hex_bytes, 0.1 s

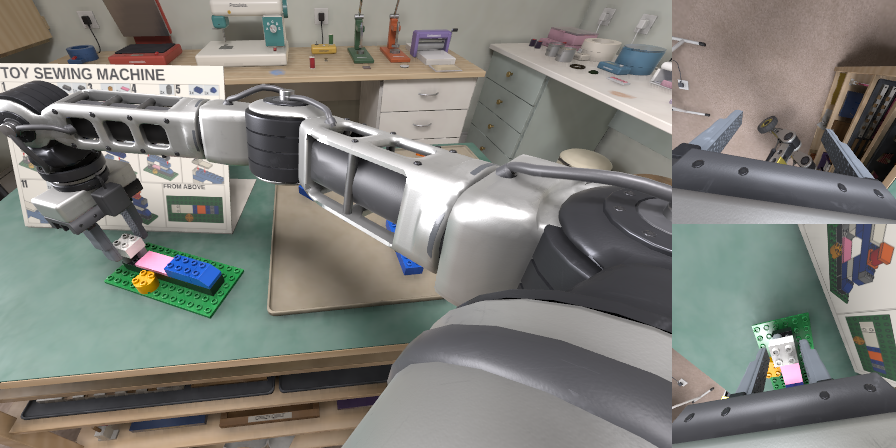R -341 343 336, 0 100 0, 32 0 95, 43. L -512 283 -250, 0 100 0, -5 0 100, 110. Base. Head -47 42. Camera 406, 0 67 74, 100 0 0

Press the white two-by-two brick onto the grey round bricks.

80080080080080080097E800800800800800800000800800800800800
